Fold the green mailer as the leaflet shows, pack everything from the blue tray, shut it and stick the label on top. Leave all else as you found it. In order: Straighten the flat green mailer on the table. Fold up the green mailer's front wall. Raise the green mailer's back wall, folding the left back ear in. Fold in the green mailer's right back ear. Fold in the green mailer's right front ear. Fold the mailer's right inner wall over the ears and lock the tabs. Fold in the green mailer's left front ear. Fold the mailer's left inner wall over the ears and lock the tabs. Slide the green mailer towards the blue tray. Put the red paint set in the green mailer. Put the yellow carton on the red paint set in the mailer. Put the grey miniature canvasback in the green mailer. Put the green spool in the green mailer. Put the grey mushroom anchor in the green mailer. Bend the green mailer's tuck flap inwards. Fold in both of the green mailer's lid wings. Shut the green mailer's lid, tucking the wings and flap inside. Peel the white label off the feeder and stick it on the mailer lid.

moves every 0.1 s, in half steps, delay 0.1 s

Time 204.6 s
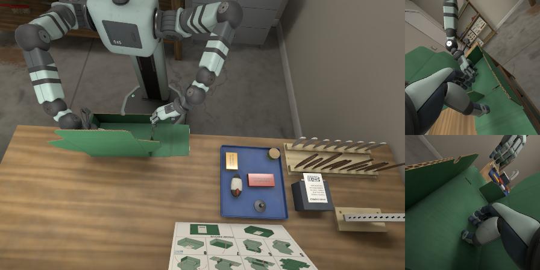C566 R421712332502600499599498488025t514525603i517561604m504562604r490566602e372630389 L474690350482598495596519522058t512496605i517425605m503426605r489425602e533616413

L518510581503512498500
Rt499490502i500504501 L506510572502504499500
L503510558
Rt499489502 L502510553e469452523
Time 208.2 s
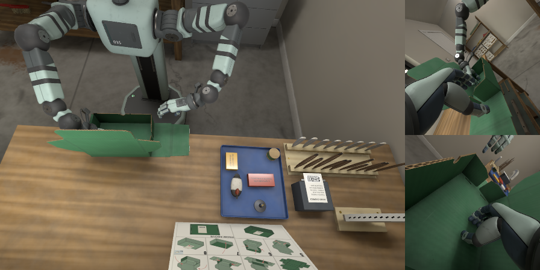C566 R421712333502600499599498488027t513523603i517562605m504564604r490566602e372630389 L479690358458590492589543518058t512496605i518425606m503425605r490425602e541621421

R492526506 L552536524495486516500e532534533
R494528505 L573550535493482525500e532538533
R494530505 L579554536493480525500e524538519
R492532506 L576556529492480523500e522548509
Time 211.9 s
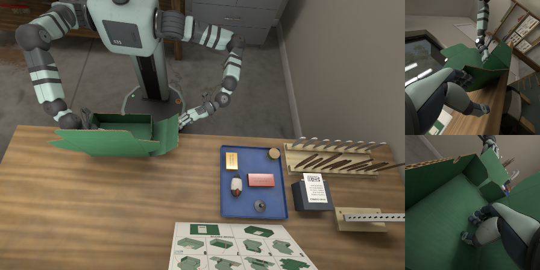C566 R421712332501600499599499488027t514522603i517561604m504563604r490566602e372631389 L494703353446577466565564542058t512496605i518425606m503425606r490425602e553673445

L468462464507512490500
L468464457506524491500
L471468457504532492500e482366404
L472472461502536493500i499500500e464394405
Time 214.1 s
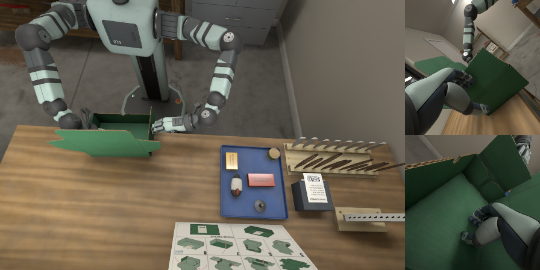C566 R421712332501600499599499488028t514522603i517561604m504563604r490566602e372630389 L474688338450586495586551507059t512496605i517425606m503425605r490425602e538638405

L457488502499510488500
L446492500494508482500
L447502499493502478500
L452512498494498472500
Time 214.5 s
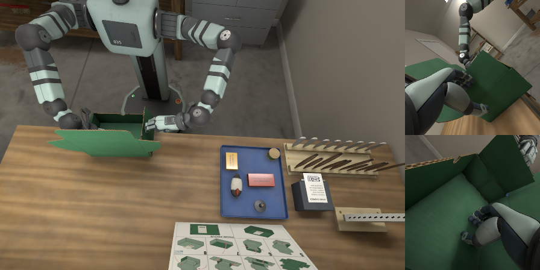C566 R421712332501600499599499488028t514522603i517561604m504563604r490566602e372630389 L469687338454589496589546503058t512496605i517425606m503426605r490425602e534633402

L454520499493498468500i501498500
L462526498493498468500i501497500
L470532500493498468500
L478536501493496468500
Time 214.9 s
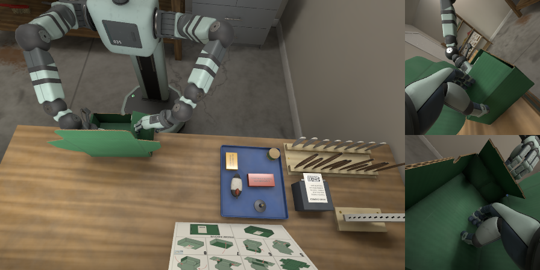C566 R421712332501600499599499488028t514522603i517561604m504563604r490566602e372630389 L460690338474596492597526502057t512496605i517428606m503425605r490425602e525623398

L486540501493496470500i500496499
L492526499496498481500
hold
R492534506 Li500499500
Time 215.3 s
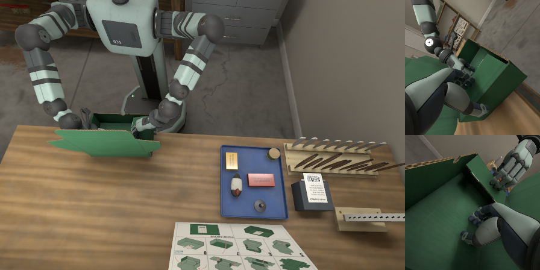C566 R421712332501600499599498488028t514522603i517561604m504563604r490566602e372630389 L457697338496599486600505503059t512496605i518425605m503425605r490425602e516617396

Li500502501
L499504498i500504501m500502500r500502500
L496516495494500499500t500496500i500507500m500505500r500505500
L494528489490502500500t500492500i500510500m500509500r500509500
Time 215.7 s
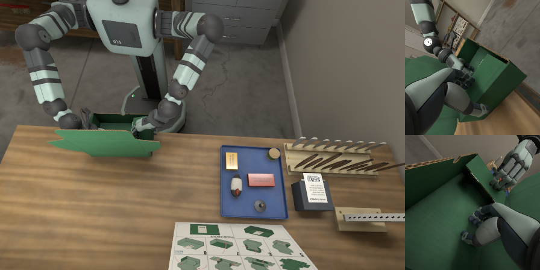C566 R421712332501600499599498488028t514522603i517562604m504563604r490566602e372630389 L457697338497599486600504503059t512496605i518424605m504425605r490425602e516617396

L495532486489502498500t500490500i500511500m500511500r500511500
L495532486486502498500t500490500i500512500m500511500r500511500e502518489
L500530490483500497500t500490500i500499500m500498500r500505500
L504526492480500500500t501494499i499502499m500500499r500503500
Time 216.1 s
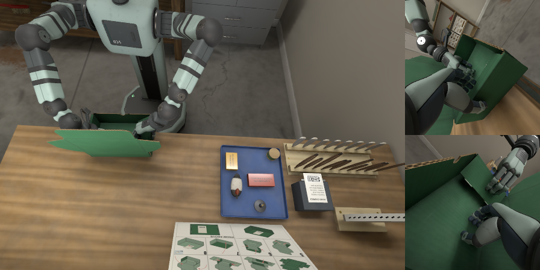C566 R421712332501600499599498488028t514522603i517562604m504563604r490566602e372630389 L456702336497598479600504501042t512488605i518433605m504434605r490435602e516619394

L504524492477500499500
L504524492477500499500t501495499i499509500m500505500r500503500
L505522494477500499500t500494499i500508500m500504500
L507518492476500498500t500493499i500508500m500504500r500503500
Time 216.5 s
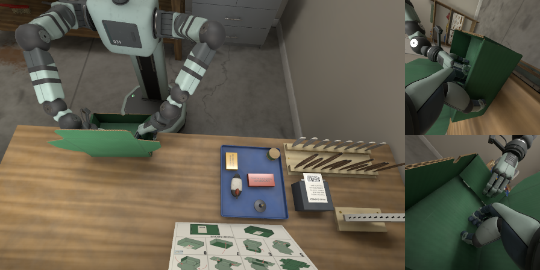C566 R421712332501600499599498488028t514522603i517562604m504563604r490566602e372630389 L457707334497593463600504501036t513484604i517435605m504436605r490440602e518621394

L507514492476500498500t500491499i500507499m500505500r500503500
L507512492477500499500t500491498i500507498m500505499r500504500
Lt500491498i500508498m500505499
Lt500491498i500509498m500505499r500503500
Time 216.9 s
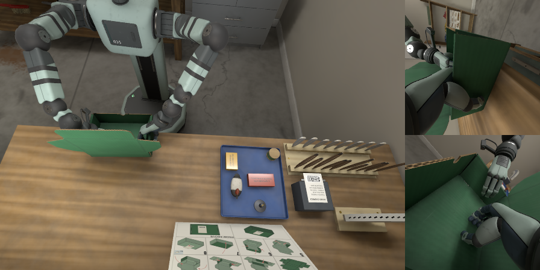C566 R421712332501600499599498488028t514522603i517562604m504563604r490566602e372630389 L458710333497585447600503500023t513477603i518441605m504442605r490444602e521624395

Lt500490498i500510498
Lt500489497i500511498r500502500
Lt500487497i499511498m500505499r500502500
L501504494499498498500t500485496i499512498r500503499
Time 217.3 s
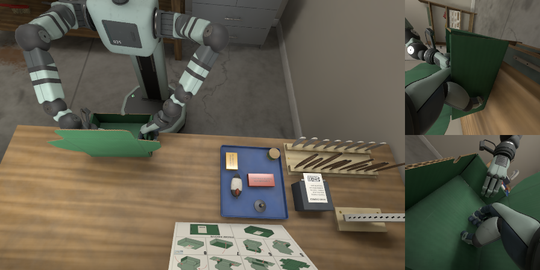C566 R421712332501600499599498488028t514523603i517562604m504563604r490566602e372631389 L458710333497584446600503500022t513477603i518442605m504443605r490446602e522624395

L501506494499496496500t500484495i499513497m500506498r500503499
L501506494500496493500t500483494m500506498r500503499
L502506493501496492500t500482494i500514496m500507498
L504506495501494492500t501480494
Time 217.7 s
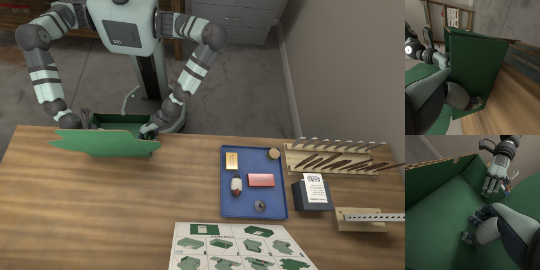C566 R421712332501600499599498488028t514523603i517562604m504563604r490566602e372631389 L458710333500584445600500501021t513477604i517443605m503444605r489447602e521623395

L505506494500494493500t501480493i500515495r500503499
L505508494500494493500t501479492i499516495
Lt501478492m500508497
L505506494
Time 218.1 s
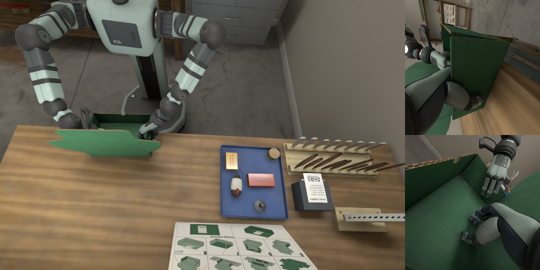C566 R421712332501600499599498488028t513523603i517562604m504564604r490566602e372631389 L458710333504583445600497504020t513476603i518443605m503444605r489447602e519621395

L505502494502500499500t501477491i500517495m501509497r501504499
L504500495501502502500
L504498495501502504500t501476490i499517494r501504499
L504496495499502506500t501473489i499518494m500510497r500504499
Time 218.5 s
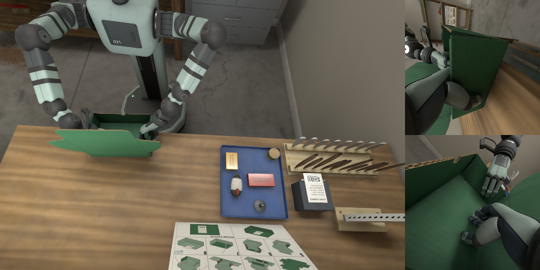C566 R421712332502600499599498488028t514523603i517562604m504563604r490566602e372631389 L459710333502584445600499502016t513474603i518446605m504447604r490448602e520622395

L502494496499502506500t501473488i499518494
L500492497500504507500t501473487i499518493m500510496r500505498
L498490497499506508500t501472486i498517493m500510496
L498490497498504507500t501471486r501504499
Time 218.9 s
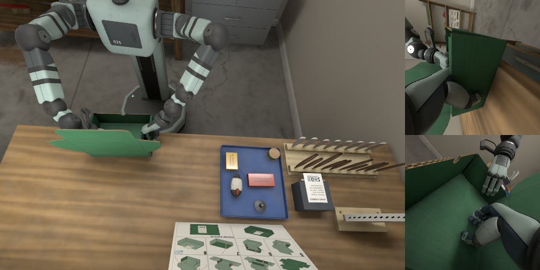C566 R421712332501600499599498488028t514522603i517562604m504563604r490566602e372630389 L460710333497584446600503500006t514470603i518452603m504452603r490451601e522623396

Lt501470484i499515494m500508497
Lt501468483i500514494m500508497
Lt501467482i501516493m501509497r500504499
Lt502466480i502518492m501510496
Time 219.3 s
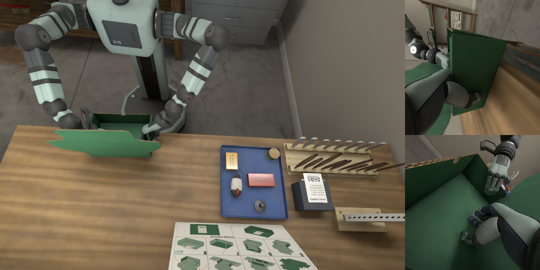C566 R421712332501600499599498488028t514522603i517561604m504563604r490566602e372630389 L460709332496584446600505499004t513470603i514454603m503453604r490452601e523624396

L496500501t502465479
L496510501496500498500t502464478m500511494r500505498
L497520502495498496500t502463477
L497528502495498496500
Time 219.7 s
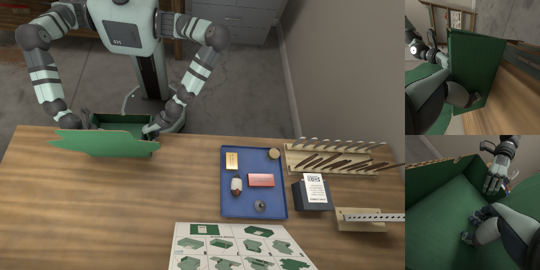C566 R421712332501600499599499488028t514522603i517561604m504563604r490566602e372630389 L460709332496582444600504499003t514470604i519455604m503454604r490453601e523624396

L498534501
L498538501498500497500t505462476i497519489
L498542501
hold
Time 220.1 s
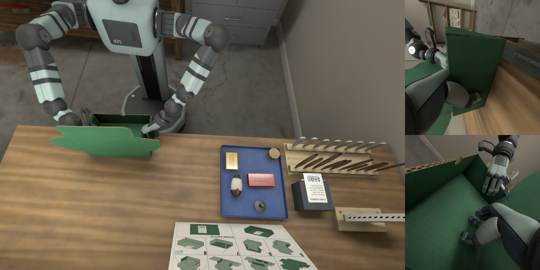C566 R421712332501600498599498487028t513522603i517561604m503563604r490566602e372631389 L459710332497581442600504501003t513471604i518456604m503455604r490454601e522624395

L501540502498502497500
hold
hold
L500538500t502478491i499510496m501505498r500502499
L500536500t501500500i500501500m500501500r500500501
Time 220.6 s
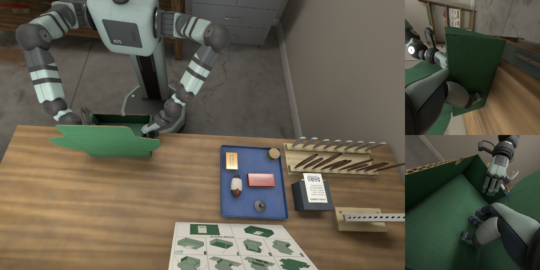C566 R421712332501600498599498487028t513522603i517561604m503563604r490566602e372631389 L459710332497582442600504500003t513471604i518456604m503455604r490454601e522624395

L500534500t500501500i500499500m500499500r500499500
hold
Lt500498499i500498500m500498500r500498500
L504530502t500498499i500498500m500498500r500498500
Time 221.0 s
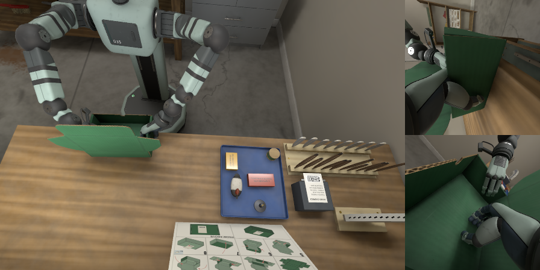C566 R421712332501600498599498487028t513523603i517562604m504564604r490566602e372631389 L458710332497581442600504500009t513476605i518455604m503454604r490453601e522625395

Lt501501499i500494500m499494500r500495500
Lt500502500i500492501m500492501r500493500
Lt500501500r500494501
Li500495501m501496501r500496501
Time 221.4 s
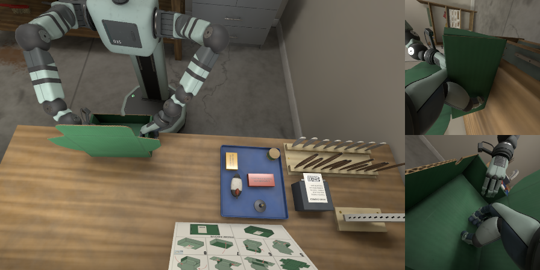C566 R421712332502600498599498488028t513523603i517562604m504564604r490566602e372631389 L458710332497581442600504500018t513478604i518449604m502448604r490447601e522625395

L507528502t500499500m501498501r500498501
L507522502t500498500i499498501
L507514502r500499500
L506506501500500497500
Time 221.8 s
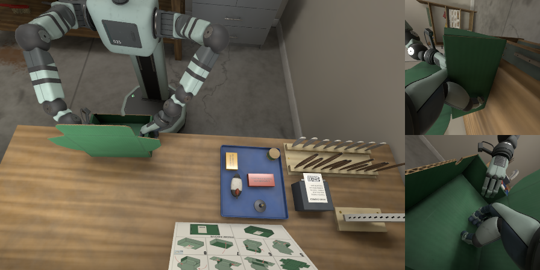C566 R421712332502600499599498488028t513523603i517562604m504564604r490566602e372631389 L458710332497581442600504500021t512478604i518445605m503445605r490445602e522625395

L504500499503500498500
L503496498510500500500
L502490496517500500500
L500486497523500501500
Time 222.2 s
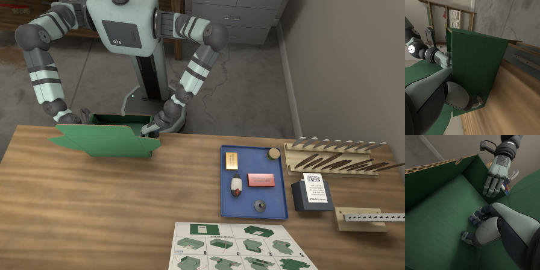C566 R421712332501600499599498488028t514522603i517562604m504563604r490566602e372630389 L459709332497585447600503500020t513477604i517445606m503445605r489444602e521623395

L499486496527500500500
L498486494530500500500
L497484492532502499500
L498482494534500499500
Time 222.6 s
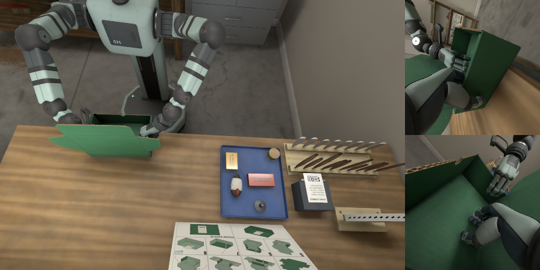C566 R421712332501600499599498488028t514522603i517562604m504563604r490566602e372630389 L459706331497594465600504500020t513477604i517445606m503445605r490444602e518621395

L496484495533500501500
L498490497520500500500
hold
hold
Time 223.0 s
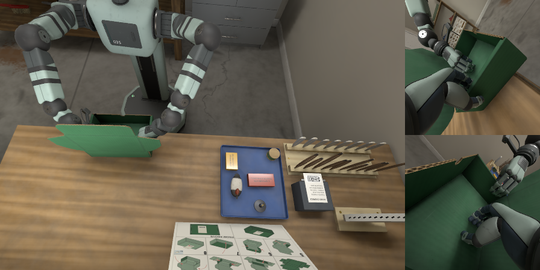C566 R421712332501600499599498488028t514522603i517562604m504563604r490566602e372630389 L459703331497598483600503501020t513477604i517445606m503445605r490444602e514621392

hold
R493508508m500502501r500501500 L502502499t500497500i500504500m500503500r500503500
R493478508t499490502i501505501m500504501r500502500 L504500499t500496500i500506500m500505500r500505500
R495446506t499491501i501505501m500504501r500503500 L504498502t500496500i500506500m500505500
R498418504t500494500i500504500 L503496508t500496500i500506500m500505500r500505500
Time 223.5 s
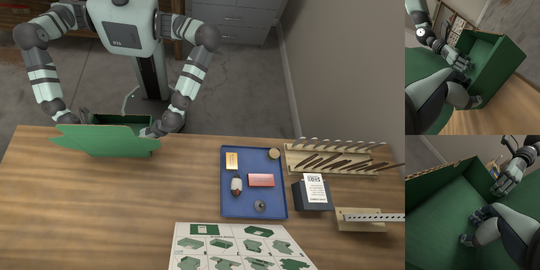C566 R420710332500600501599500487039t513514605i518565605m504566605r490567602e372628390 L460703330497598483600503500013t513474604i517449606m503448605r489447602e515621392

R499406506 Lt500496500i500506500m500505500r500505500
R499402506 Lt500496500i500507499m500505500r500505500
R498410501 L502500499t500501500i500502499m500506500r500505500
R496424501 L508500497t500496498i500504498m500501499r500507500
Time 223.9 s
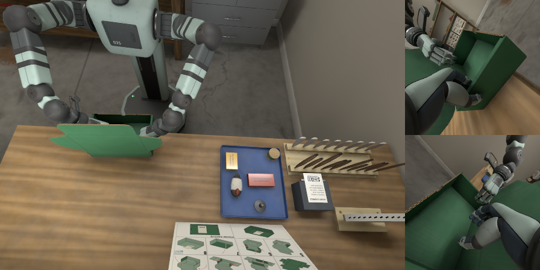C566 R420689333500600500599500488046t513510604i517569605m504568606r490569602e370618395 L460703331497598483600503500007t513473605i517453606m503453606r489453602e515620393

R484444509499504498500 L516502495500502500500t501492498i500504499r500501500
R467462519498510497500 L525500494i500504499r500502499
R443476530495516494500e448464538 L533500491500502500500i500504499m500501499r501502499
R426484537494520492500 L539500489500502500500r501502499
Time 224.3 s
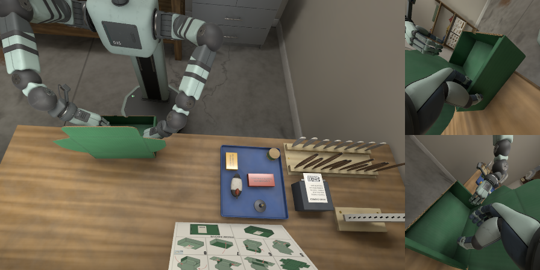C566 R415678335502600499598498483046t513510604i517569605m504568606r490569602e367611401 L465703330496598483600504499007t513472605i518454606m503453605r489454603e516621393

R416486542496522491500 L541500488500504500500
R418486543496522491500 L542500486t500494498r500502499
R419488542493522490500 L544500485500502500500
R419488542493522490500 L545500487499502498500
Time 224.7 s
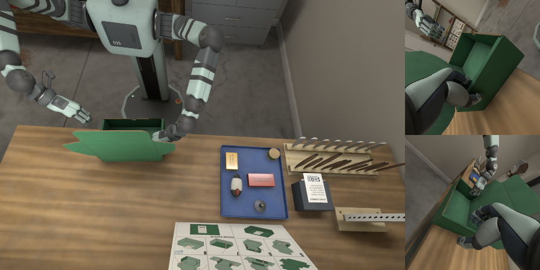C566 R398675344508599494594490467046t513510604i517569605m504568606r490569602e353602413 L474703326496598483600504497006t513472605i518454606m503453605r490454603e518623393

R418488543494522492500 L543500488499502498500
R419486542494522492500 L541500488500504500500
R419486542496522491500 L542500486
R419488542496522491500 L542500486500502500500
